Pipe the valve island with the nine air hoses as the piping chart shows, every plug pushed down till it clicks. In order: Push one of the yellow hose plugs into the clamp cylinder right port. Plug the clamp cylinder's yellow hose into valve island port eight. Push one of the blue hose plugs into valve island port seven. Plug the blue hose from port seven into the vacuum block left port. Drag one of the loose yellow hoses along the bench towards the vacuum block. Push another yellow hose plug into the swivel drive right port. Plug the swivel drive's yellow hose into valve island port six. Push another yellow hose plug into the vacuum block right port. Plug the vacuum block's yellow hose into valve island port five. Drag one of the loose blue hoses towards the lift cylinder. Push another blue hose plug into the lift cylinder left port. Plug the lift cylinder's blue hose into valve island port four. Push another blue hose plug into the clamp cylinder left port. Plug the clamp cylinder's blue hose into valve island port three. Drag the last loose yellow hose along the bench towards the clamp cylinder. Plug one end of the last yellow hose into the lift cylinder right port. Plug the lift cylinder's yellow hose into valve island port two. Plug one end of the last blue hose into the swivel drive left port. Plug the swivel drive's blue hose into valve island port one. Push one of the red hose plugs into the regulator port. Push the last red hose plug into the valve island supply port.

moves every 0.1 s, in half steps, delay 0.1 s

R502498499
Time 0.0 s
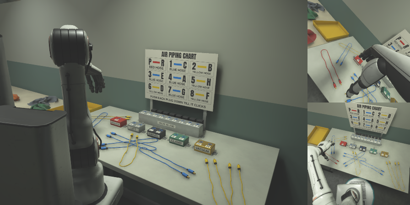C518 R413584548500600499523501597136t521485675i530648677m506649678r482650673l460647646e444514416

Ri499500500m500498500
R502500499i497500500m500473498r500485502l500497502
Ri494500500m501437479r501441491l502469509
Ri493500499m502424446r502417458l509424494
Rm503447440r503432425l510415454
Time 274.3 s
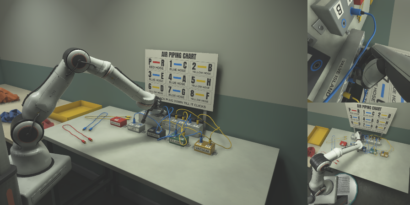C518 R521629600575549544448504585000t526552654i526579656m510564589r485562579l469559572e419533501

R499518498
R499518498
R497516497
R496512495
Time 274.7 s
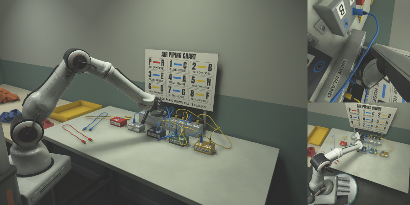C518 R521630600576549544448504585000t525552654i526579656m510564589r485562579l469559572e419534502

R495512494
hold
R495514494
R495516494
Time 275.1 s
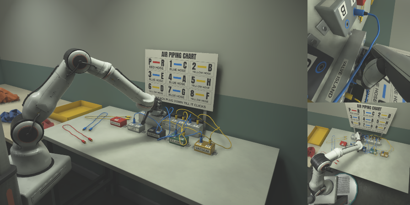C518 R520631600576548544448504585000t525552654i526579657m510564589r485562579l469559572e419534502

R496518495
hold
hold
R496508498t504511494i503488493
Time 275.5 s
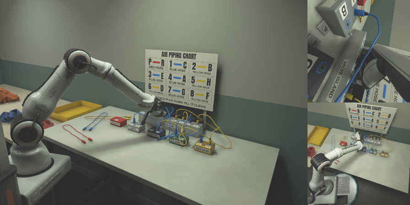C518 R520631600576548544448504585000t524553654i526580657m510564589r485562579l469559572e420534502

R496500498t501504498i501496498
R496500498t500499500i500501500l500500501
Rl500500501
Rt500498500i499502500l501500500
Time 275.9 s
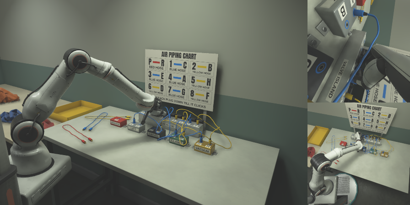C518 R520631600575549544448504585000t524551655i526581657m510564589r485562579l468559572e419534501

R496496498t500498500i499502500l501500500
R489490493t500494500i499507500m500499503r500499502l501499501
R480482488t500494500i499507500m500499508r500500505l500500504
R473470483t500496500m499499508r500499506l500499505
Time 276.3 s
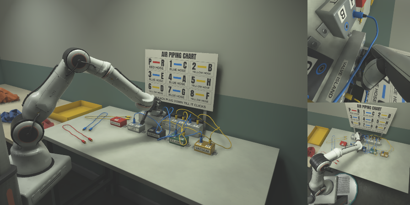C518 R518630599575549544448504585008t524546655i525587657m510563593r485561582l468559574e417532500

R470458483m499500509r501497509l501497508
R474456485m500499508r501497507
R480460488m500500503r500499503l501499503
R489476493m500500503r500500503l501500502
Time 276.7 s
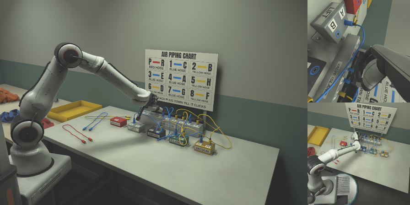C518 R513622596576549544448504585010t524544655i525589657m509562602r486558590l469556581e412527497

Rm500500503l501500502
Rm500500503
Rr500499502l500500502
R495496497t500502500i500497499
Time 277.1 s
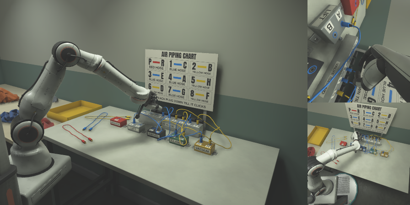C518 R513621596575549544448504585010t524544655i525589657m509562605r486558593l470556583e410526496

R479492487498500501500t501503499i501496498r500499500
R456488474t500502500i500498500r499500500
R424480459498500504500t501503499i501497499r500500499l501500499
R400476451498500507500t501507497i501493497m500500496r500500496l501500496
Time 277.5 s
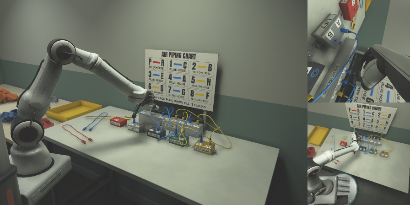C518 R506619592575550543448504585007t524547654i525587656m509562605r486557593l469556585e406523494

R398482467497500515500t500499500i500499500m500500501r500500501l501500500
R409498497499500524500t499497501i499503501r500500502
R415510529499500537500t499496502i499504502
R409518549497502547500
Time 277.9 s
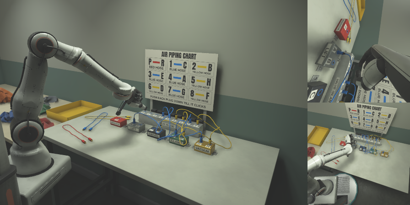C518 R485617588568559543448498585006t524547654i525586656m509562605r486557594l470556584e392517486

R403520562495504551500
R400522564494504552500
R396522565492506550500
R397522564489506550500
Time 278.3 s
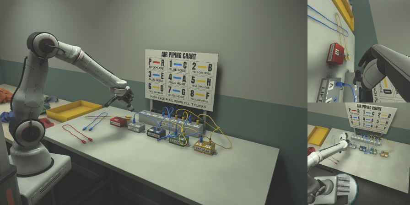C518 R460624602540584537456482588006t524547654i525587657m509562606r486557594l470556584e390517491

R397522564488508549500
R397524567486510546500
R397524567484512544500
R397524567483512542500
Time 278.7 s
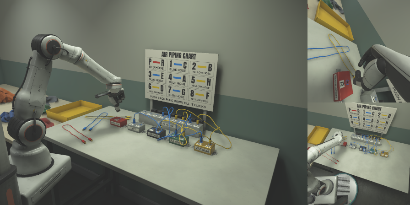C518 R439629614515596526468480593006t524547654i525587657m509562606r486557594l470556584e391519497

R398524566482514538500
R396526565481516534500
R397526564481518531500
R405524560483518530500
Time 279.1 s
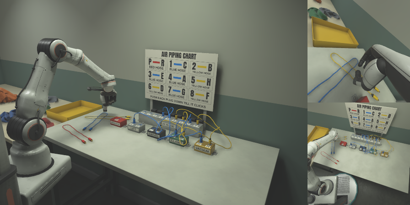C518 R413636630487599508486490599006t524547654i525587657m509562606r486557594l470556584e391525512

R423520548488516523500
R441518536490514516500
R467518520495508509500
R486522509497504505500
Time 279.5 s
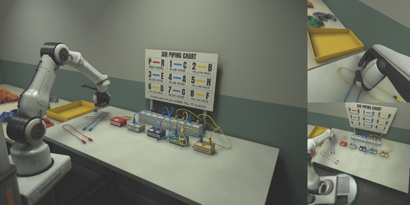C518 R400641637476597501496498600006t524547654i525587657m509562606r486557594l470556584e389529519

R497520503
R500516500498500501500
hold
hold
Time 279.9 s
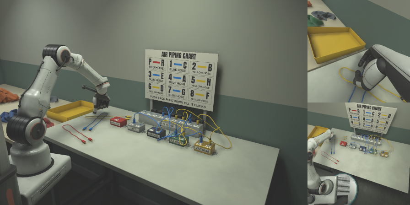C518 R399645638474597499497501600006t524547654i525587657m509562606r486557594l470556584e390531522

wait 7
R502498499
hold
hold
R500498497
hold
R497500497
R487504497
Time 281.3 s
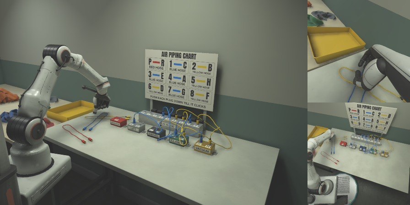C518 R399645638474597499497500600006t524547654i525587657m509562606r486557594l470556584e390531522

R476510496
R472512494
R473514496502500499500
R485516497
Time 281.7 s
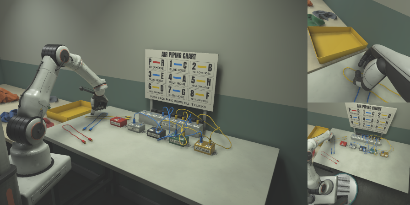C518 R394647637474597499497500600006t524547654i525587657m509562606r486557594l470556584e388531522

R493520495
R500516497
R502514499
R502510499
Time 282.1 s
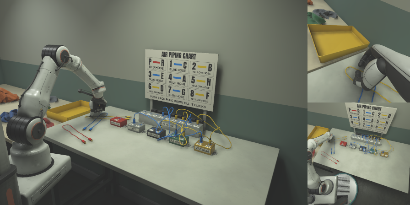C518 R393651637475597499497500600006t524547654i525587657m509562606r486557594l470556584e388531523

R499508498
R499504498
hold
hold
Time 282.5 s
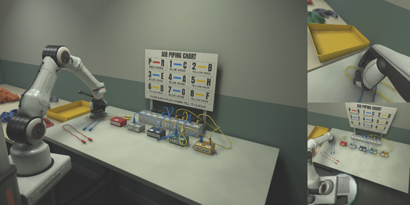C518 R393653637474597500497500600006t524547654i525586656m509562606r486557594l470556584e388532524

Rt500501501
Rt500506501i500495500
hold
R500502497i501495500
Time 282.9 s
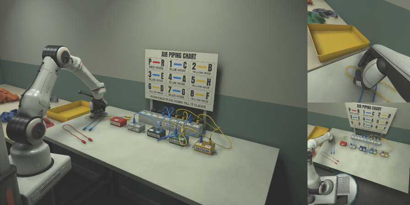C518 R393653637475597500497500600000t524552654i525583657m509562606r486557594l470556584e388532524

Rt500502500i501495500
Ri501495500
Rt500502500i500495500
Rt500503500i500495500
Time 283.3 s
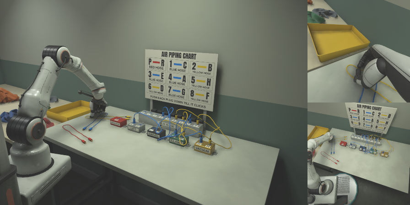C518 R393653637475597500497500600000t525554654i527578656m509562606r486557594l470556584e388532524

Ri500496500
Rt500503501i501496500
Rt500503501i501496500
Rt499504500i500496499
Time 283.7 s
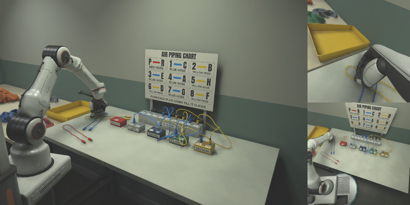C518 R393653637475597500497500600000t525556654i527574657m509562606r486557594l470556584e388532524

Rt499500500i500499500
Rt500504498i501495497m500500498r500500498l500500499
Rt501508496i502491495m500499495r500500496l500500496
Rt501511494i502489493r500500496l501500496
Rt501511495m500500495r500500496l501501496
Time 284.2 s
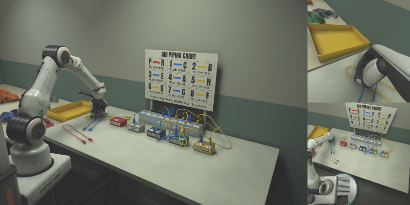C518 R393653637475597500497500600000t525556655i527574657m509562603r486557592l470556583e388532524

Rm500500495r500500496l501501496
Rr500500496
Rm500500496r500501496l500501497
Rm500500496r500501496l500501497
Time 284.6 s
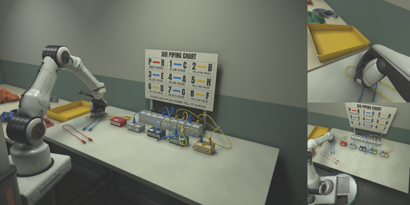C518 R393653637475597500497500600000t525557654i527574657m509561597r486557586l470557578e388532524

Rm500500496r499501496l500501497
Rm500500496r499501497l500501497
Rm500501497r499502497
Rl500501498
